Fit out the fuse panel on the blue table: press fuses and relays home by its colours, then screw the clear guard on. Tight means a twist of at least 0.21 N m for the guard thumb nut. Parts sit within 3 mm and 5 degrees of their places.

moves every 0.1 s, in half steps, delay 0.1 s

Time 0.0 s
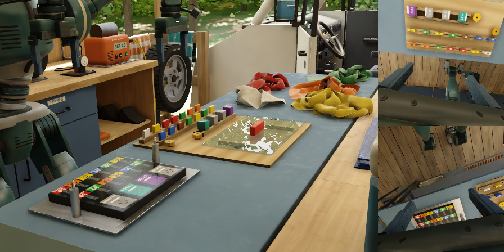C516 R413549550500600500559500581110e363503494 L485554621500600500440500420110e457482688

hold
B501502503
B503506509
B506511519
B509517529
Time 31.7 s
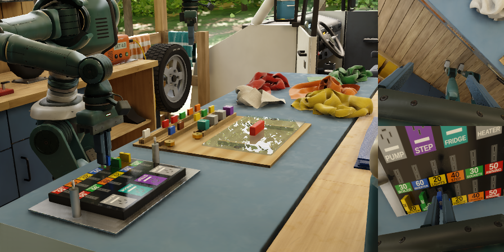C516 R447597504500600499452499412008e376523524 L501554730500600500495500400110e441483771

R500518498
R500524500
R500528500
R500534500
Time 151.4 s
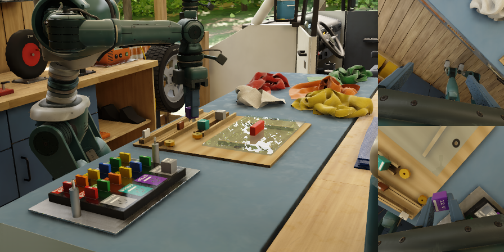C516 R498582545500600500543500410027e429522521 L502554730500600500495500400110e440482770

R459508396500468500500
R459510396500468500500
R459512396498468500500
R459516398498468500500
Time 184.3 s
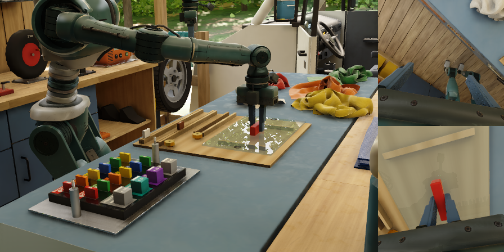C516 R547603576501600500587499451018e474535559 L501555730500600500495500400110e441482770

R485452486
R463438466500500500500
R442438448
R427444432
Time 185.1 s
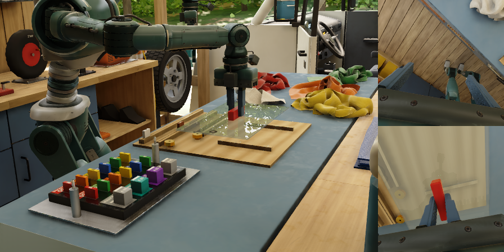C516 R528586558501600500587499451018e455527535 L502555730500600500495500400110e441482770

R415476424
R415478424
R415482424
R413484422
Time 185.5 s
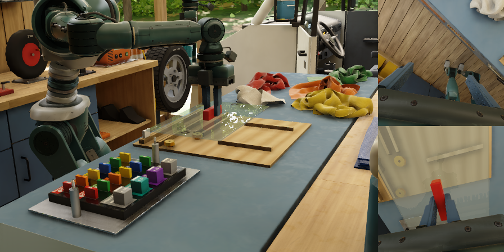C516 R510581542501600500587499451018e436525524 L502555730500600500495500400110e440482770

R413486422500500502500
R413488422
R415490422
R415492422
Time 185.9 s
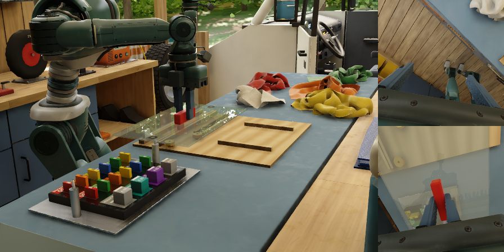C516 R492578525500600500587500451018e417522518 L501555730500600500495500400110e440482770

R413494424
R413498424
R415504424
R417512426e437496510
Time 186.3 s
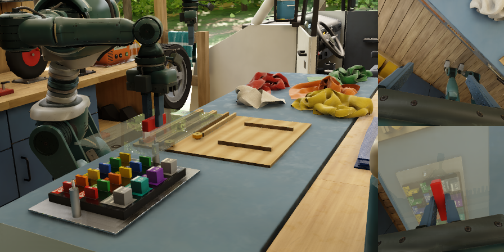C516 R475577509500600500587500451018e400520518 L501555730500600500495500400110e440482770

R422518431e447498510
R444524449e467502506
R466526470
R485518486
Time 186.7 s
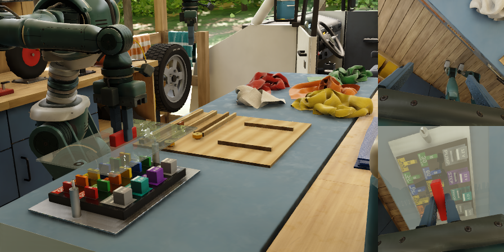C516 R459581494500600500587500451018e389519520 L501554730500600500495500400110e440482770

hold
R500498500
hold
R500500502
R500504500
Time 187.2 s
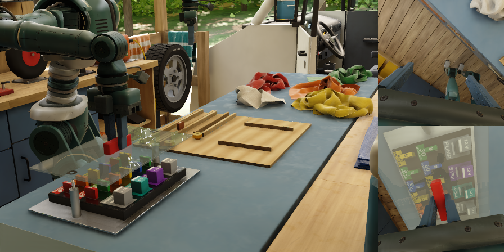C516 R457584493500600500587500451018e388519520 L501555730500600500495500400110e441482770

R500510500
R500510500500500498500
R500506500
R500506500
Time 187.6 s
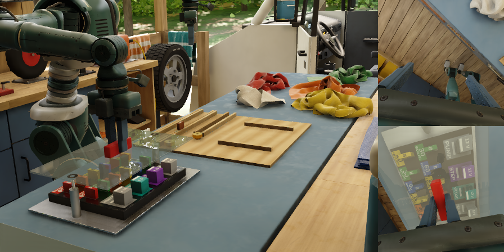C516 R457586493500600500587500451018e388519520 L502555730500600500495500400110e441482770

R500510500
R500514500
R500516500
R498516500
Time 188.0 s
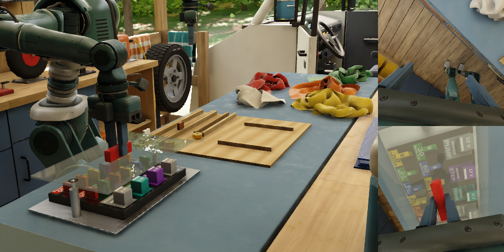C516 R457588492501600500587499451018e388519520 L502555730500600500495500400110e441482770

R498512500
R500506500
hold
hold
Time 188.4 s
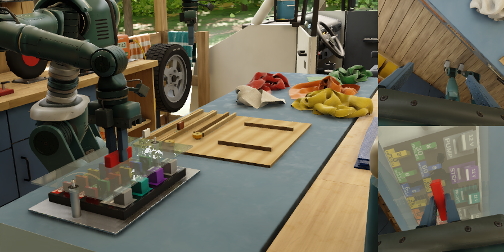C516 R457591492501600500587499451018e388519520 L501555730500600500495500400110e441482770

R500502500500500500520
hold
hold
hold
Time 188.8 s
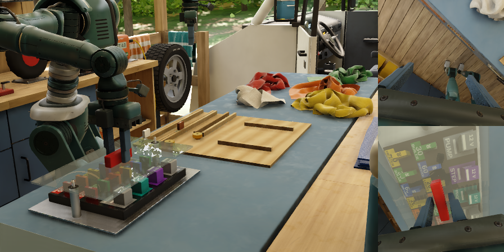C516 R457592492501600500587499451036e389519520 L501555730500600500495500400110e441482770

R500496500
R500480500
R501462504
R510452519500496500500
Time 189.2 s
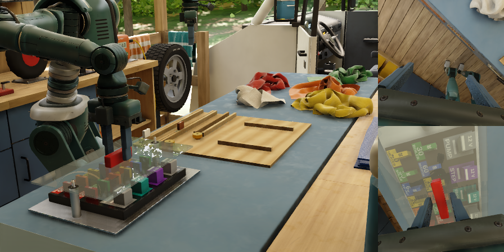C516 R457589492501600500587499451038e388519520 L501555730500600500495500400110e441482770

R521452539500492500500
R539464566500488500500
R548480585500486502503
R552494594500486502500
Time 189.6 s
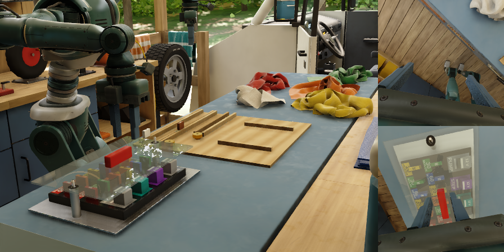C516 R463580503501600500590499457038e388519520 L501555730500600500495500400110e441482770

R554502596500486500500
R554508596500486500500
R554510594500486500500
R554514594500486500500
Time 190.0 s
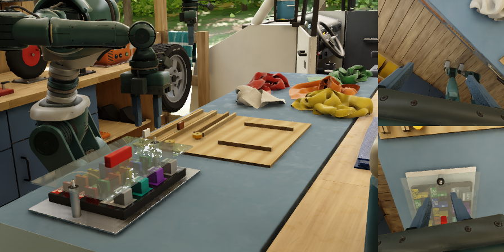C516 R474581523500600499594499466041e397520518 L501555730500600500495500400110e441482770

R554516594500486500500
R554520594500486500500
R552522594502486500500
R551526592502486498500e581512510
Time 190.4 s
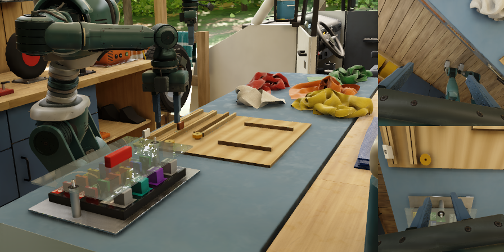C516 R484585543500600499597500476041e411522518 L501555730500600500495500400110e441482770

R551526592500486498500e586508515
R553530592500486500500
R551536588500486500500
R548542583500486500500
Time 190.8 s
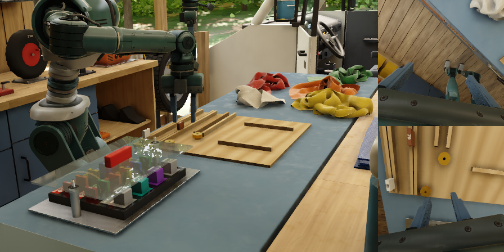C516 R495591562500600499599500486041e429525521 L501555730500600500495500400110e441482770

R540548574500488500500
R528546552500490500500
R518540529502492498500
R508524513502496498500
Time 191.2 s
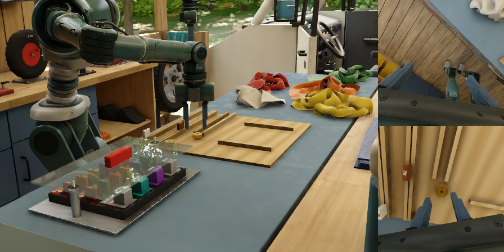C516 R502600576500600499600500495041e444530528 L502555730500600500495500400110e440482770

hold
hold
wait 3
R500498498
hold
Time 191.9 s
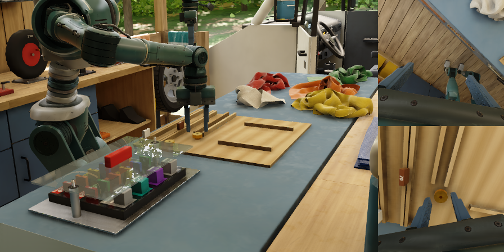C516 R502602577501600500600499496041e446531529 L501555730500600500495500400110e441482770

R500498500
hold
hold
R500508500
R498516500500498502500
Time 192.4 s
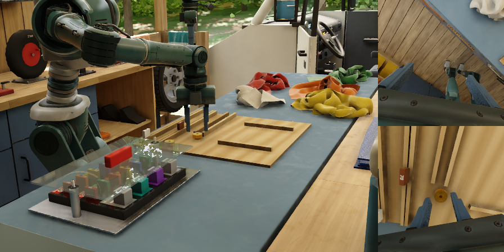C516 R502602577501600500600499495041e445531529 L501555730500600500495500400110e441482770

R498524500
R500524502
R500518502
hold
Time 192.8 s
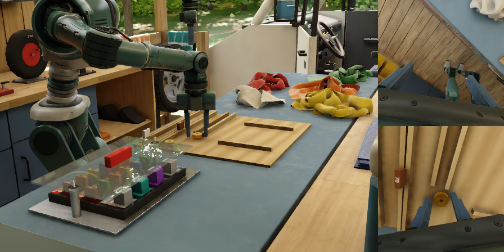C516 R502606577500600500600500496041e446533529 L501555730500600500495500400110e441482770

hold
R500500498500500500493
hold
R500500500500500500493
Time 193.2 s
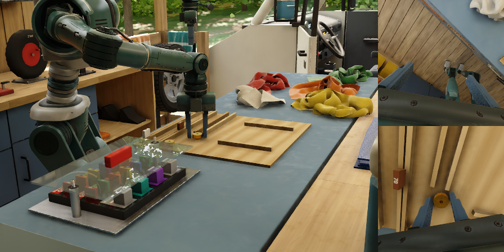C516 R502607577500600500600500496034e446533530 L501555730500600500495500400110e441482770

hold
R500500500500500500493
R500500500
hold
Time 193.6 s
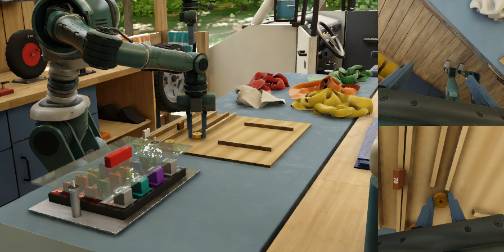C516 R502607577500600500600500496028e446533530 L501555730500600500495500400110e441482770

hold
R500496500
R500480498500496500500
R497464496500490500500
R491454485500478500500
R482454471500470500500
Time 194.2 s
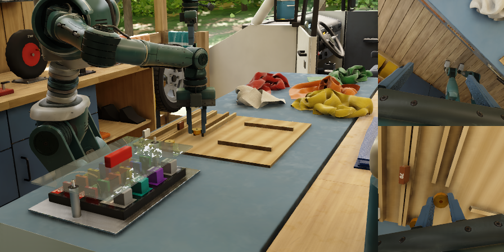C516 R502602576500600500600500501028e445532529 L501555730500600500495500400110e441482770

R478458457500464500500
R473464452500462502500
R473468450500460502500
R470470449500460500500
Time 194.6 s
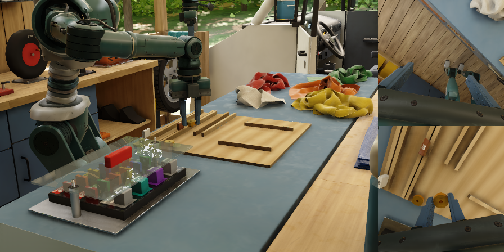C516 R497594567500600500596500527028e438528524 L501555730500600500495500400110e441482770

R470474447498460500500
R470476447498462500500
R472478446500462502500
R470478445500460502500
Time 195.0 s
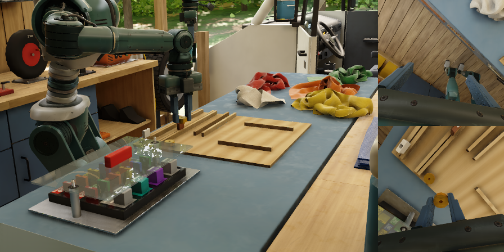C516 R491588556500600500585500553028e427525520 L501555730500600500495500400110e440482770

R470480445500460500500
R470482445500460500500
R470486445500460500500
R469486443500460500500
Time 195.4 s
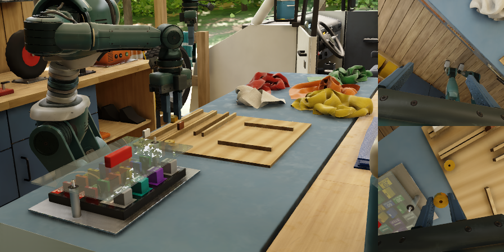C516 R485584544500600500566500575028e416523518 L501555730500600500495500400110e441482770

R467490443500462502500
R467494443500462502500
R470502445498462500500
R473508450498464500500
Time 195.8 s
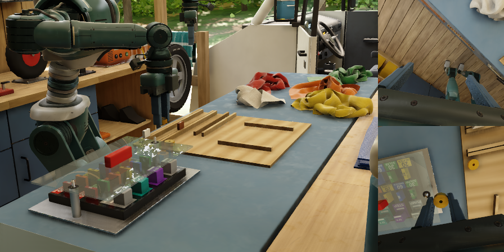C516 R479582532499600500542500591028e406521518 L501555730500600500495500400110e440482770

R479514463500470500500
R488518480500480500500
R494514491500490500500
R500506498
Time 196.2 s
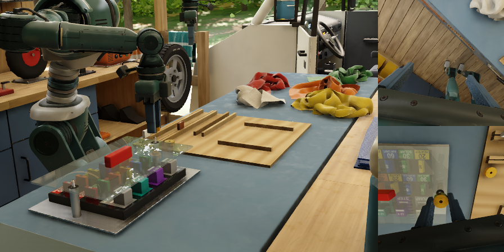C516 R475586526499600500525500597028e401521518 L501555730500600500495500400110e440482770

hold
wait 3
R502500502
hold
hold
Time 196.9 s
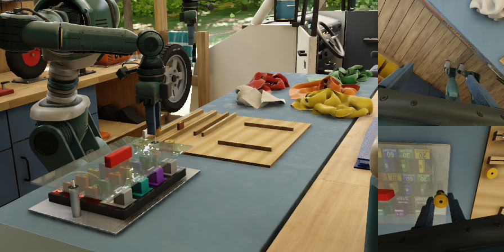C516 R475586526500600500524500597028e401521518 L501555730500600500495500400110e441482770

hold
R500502498
R501506496
R502508498
R500506500
R498508500
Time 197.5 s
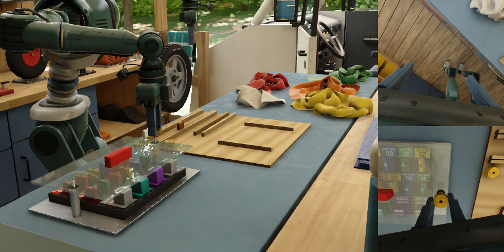C516 R476587525500600500524500597028e402521518 L501555730500600500495500400110e441482770

R500510500
R500516500
R500518500500506500500
R500512500500544500500
